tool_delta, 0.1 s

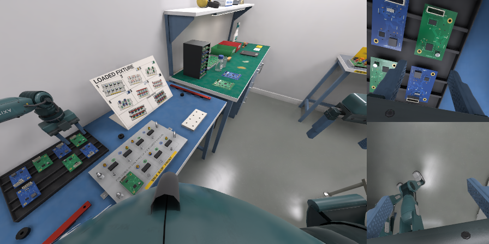R 420 268 200, 0 100 0, 96 -1 -29, 110. L -512 461 355, 1 100 -1, 55 0 84, 61. Base. Camera 537, 0 72 70, 100 0 0

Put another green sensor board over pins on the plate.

R500500500500500500500 L537500515500501500500 B500500500
